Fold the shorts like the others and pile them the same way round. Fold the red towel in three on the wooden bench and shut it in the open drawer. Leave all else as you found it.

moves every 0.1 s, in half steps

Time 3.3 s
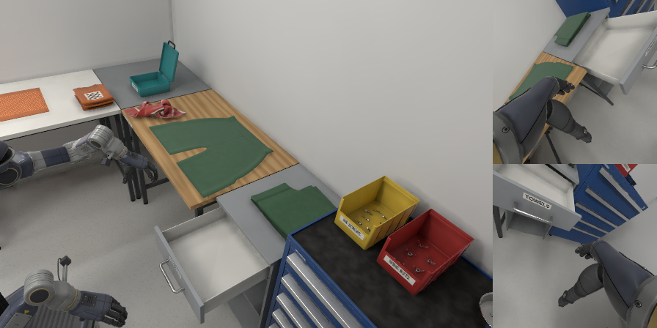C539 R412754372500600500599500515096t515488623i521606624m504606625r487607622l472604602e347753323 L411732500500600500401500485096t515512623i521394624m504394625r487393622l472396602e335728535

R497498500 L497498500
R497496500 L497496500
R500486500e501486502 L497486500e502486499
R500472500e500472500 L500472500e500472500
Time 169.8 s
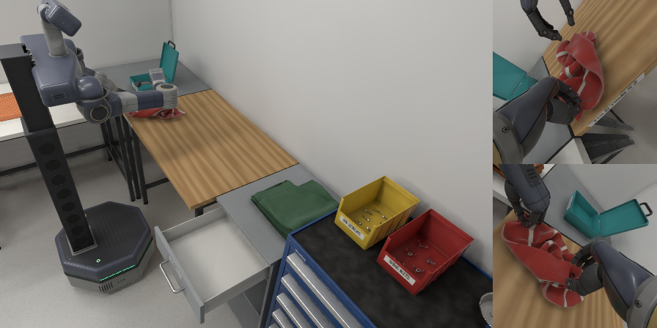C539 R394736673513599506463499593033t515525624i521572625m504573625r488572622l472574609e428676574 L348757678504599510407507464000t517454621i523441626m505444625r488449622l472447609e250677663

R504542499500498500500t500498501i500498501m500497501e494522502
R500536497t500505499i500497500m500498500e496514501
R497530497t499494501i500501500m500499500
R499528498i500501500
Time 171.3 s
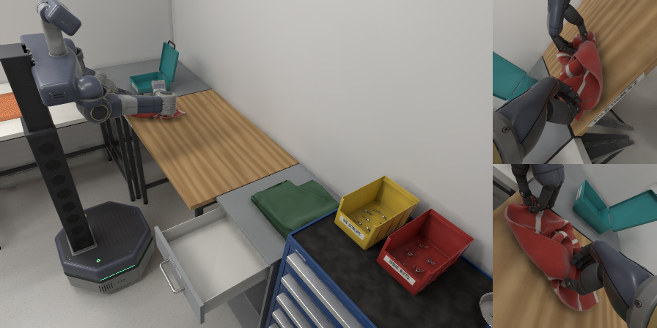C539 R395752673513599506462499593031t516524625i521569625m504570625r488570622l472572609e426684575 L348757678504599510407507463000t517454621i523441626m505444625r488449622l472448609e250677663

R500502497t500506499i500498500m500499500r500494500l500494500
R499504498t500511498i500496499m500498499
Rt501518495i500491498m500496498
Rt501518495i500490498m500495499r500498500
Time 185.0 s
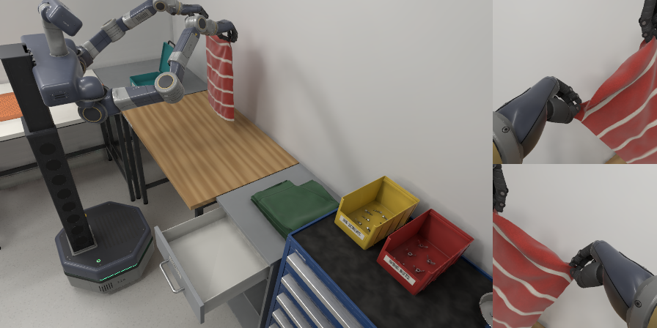C539 R489632640537583542555444562000t515547621i522559626m504556625r488551622l472553609e439646537 L456634690553583518421556473000t517453622i523441627m504445625r488451622l472449609e341647682

hold
hold
hold
hold
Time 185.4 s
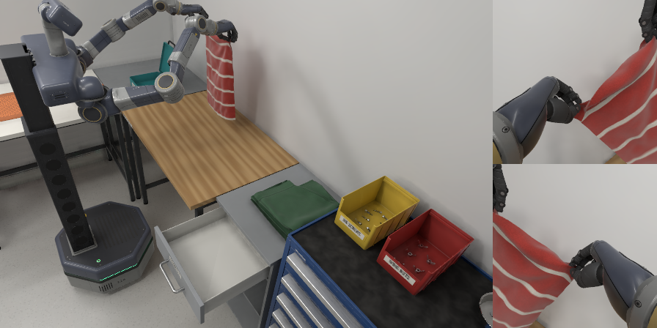C539 R489632640537583542555444562000t515547621i522559626m504556625r488551622l472553609e439646537 L456634690553583518421556473000t517453622i523441627m504445625r488451622l472449609e341647682

hold
hold
hold
hold
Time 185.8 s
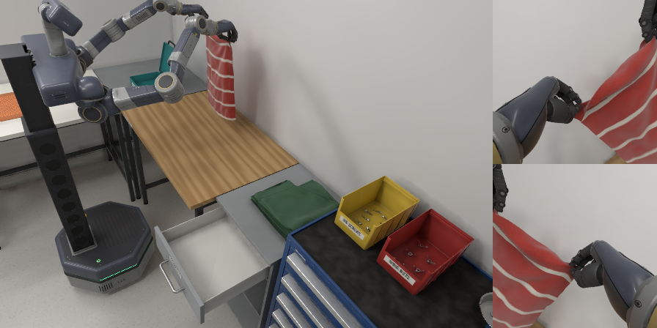C539 R489632640537583542555444562000t515547621i522559626m504556625r488551622l472553609e439646537 L456634690553583518421556473000t517453622i523441627m504445625r488451622l472449609e341647682

hold
hold
hold
hold
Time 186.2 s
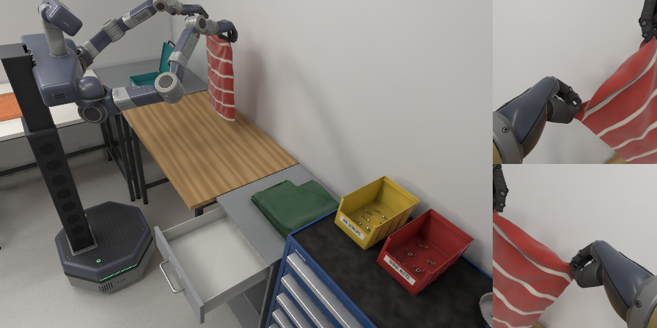C539 R489632640537583542555444562000t515547621i522559626m504556625r488551622l472553609e439646537 L456634690553583518421556473000t517453622i523441627m504445625r488451622l472449609e341647682

hold
hold
hold
hold
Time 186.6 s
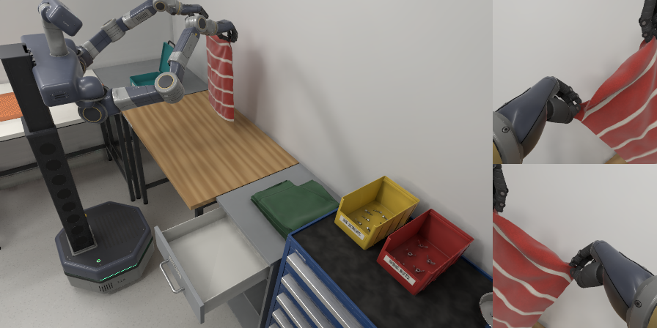C539 R489632640537583542555444562000t515547621i522559626m504556625r488551622l472553609e439646537 L456634690553583518421556473000t517453622i523441627m504445625r488451622l472449609e341647682

hold
hold
hold
hold
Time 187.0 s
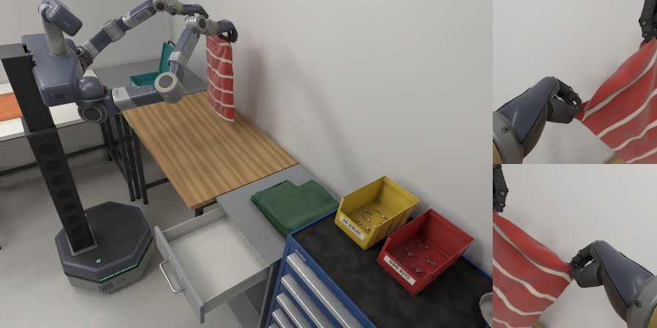C539 R489632640537583542555444562000t515547621i522559626m504556625r488551622l472553609e439646537 L456634690553583518421556473000t517453622i523441627m504445625r488451622l472449609e341647682

hold
hold
hold
hold
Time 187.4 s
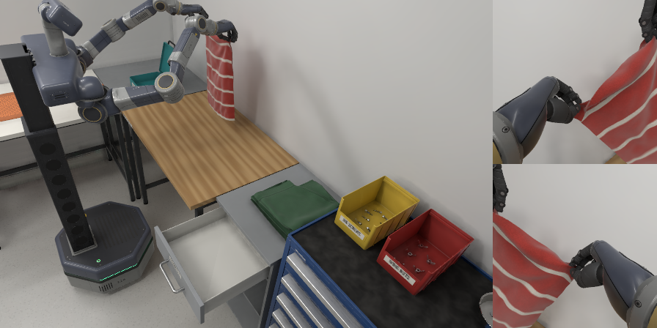C539 R489632640537583542555444562000t515547621i522559626m504556625r488551622l472553609e439646537 L456634690553583518421556473000t517453622i523441627m504445625r488451622l472449609e341647682

hold
hold
hold
hold
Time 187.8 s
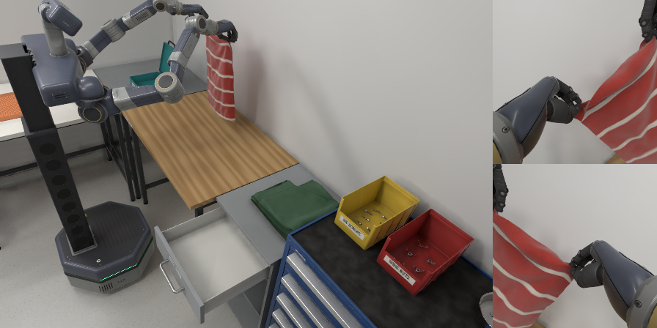C539 R489632640537583542555444562000t515547621i522559626m504556625r488551622l472553609e439646537 L456634690553583518421556473000t517453622i523441627m504445625r488451622l472449609e341647682

hold
hold
hold
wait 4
R518510509 L516508513
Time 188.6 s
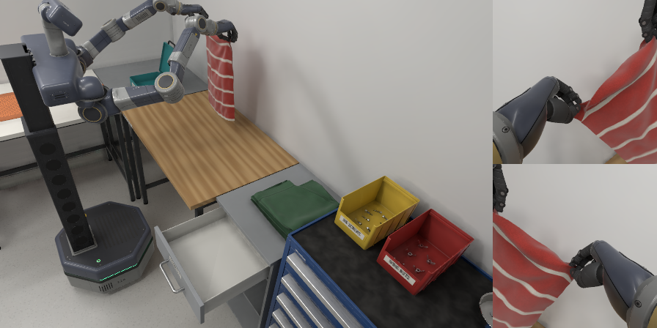C539 R490632640537583542554444562000t515547621i522559626m504556625r488551622l472553609e439646537 L457634690553583518421556473000t517453622i523441627m504445625r488451622l472449609e341647682

R535520520 L535516526
R543526527 L540524529
R540526524502500499500 L536524527502500499500e528510487
R533524517 L529522525
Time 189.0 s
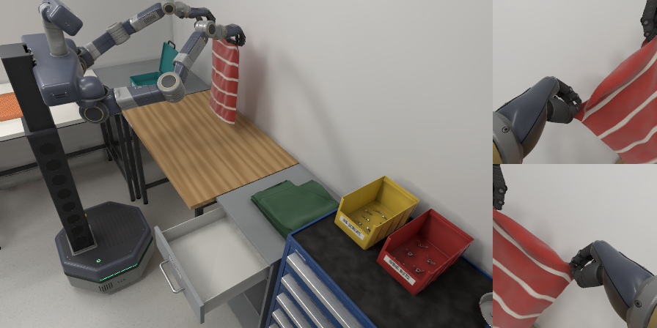C539 R499638646537583542554444562000t515547621i522559626m504556625r488551622l472553609e439649544 L466639697553583518421556474000t517453622i523441627m504445625r488451622l472449609e348649680

R527522514 L524520519
R523524512 L520522515500500497500
R520526512502500499500 L517522514
R516526510 L514524514
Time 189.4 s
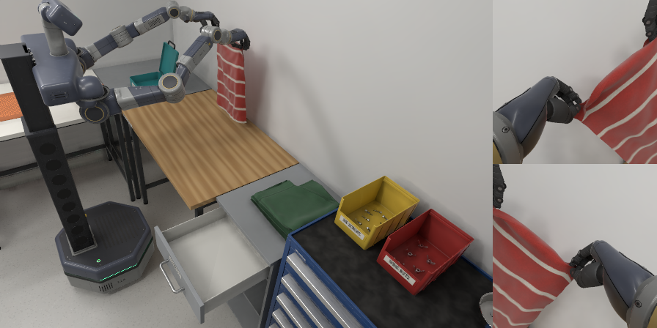C539 R505644649537582543554443562000t515547621i522559626m504556625r488551622l472553609e439652549 L470644701554582518422557474000t517453622i523441627m504445625r488451622l472449609e352652678

R512526505 L511526509
R507526502502500499500e501512502 L505524503
R501526502 L501524502
R497526497 L496526498
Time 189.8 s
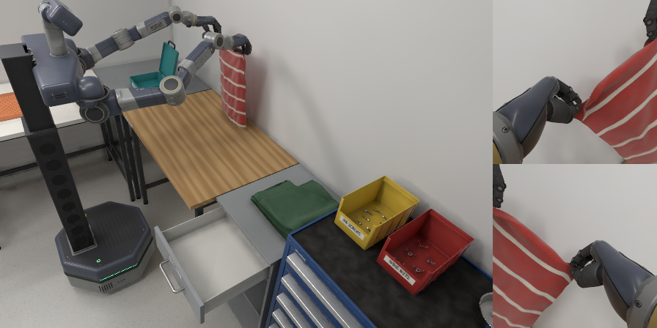C539 R507649650538582543554443562000t515547621i522559626m504556625r488551622l472553609e439655549 L472650702554582518422557474000t517453622i523441627m504445625r488451622l472449609e353655678

R495526494498502501500 L495526497498500501500
R489528493495500504500 L491528495498500504500
R488528492495500504500 L488528492e489506509
R487528490498500504500 L484528490498500504500e488506510
